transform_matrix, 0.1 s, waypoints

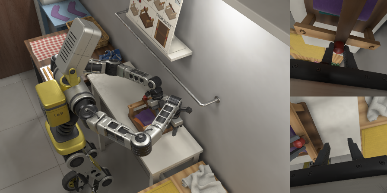R 428 -357 162, 0 0 -100, -2 -100 0, 46. L 447 -237 130, 0 -46 -89, 100 -1 0, 25. Base. Camera -246 -1232 1485, 36 61 -70, 87 -49 1
right matrix: 1.000 -0.021 0.002 0.428 -0.021 -1.000 0.004 -0.357 0.002 -0.004 -1.000 0.162; gripper: 0.046
left matrix: 0.010 1.000 -0.003 0.447 0.890 -0.010 -0.456 -0.237 -0.456 0.002 -0.890 0.130; gripper: 0.025
base: 0.000 0.000 0.000

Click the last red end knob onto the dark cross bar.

left matrix: 0.008 1.000 -0.003 0.446 0.898 -0.008 -0.440 -0.237 -0.440 0.000 -0.898 0.132; gripper: 0.000
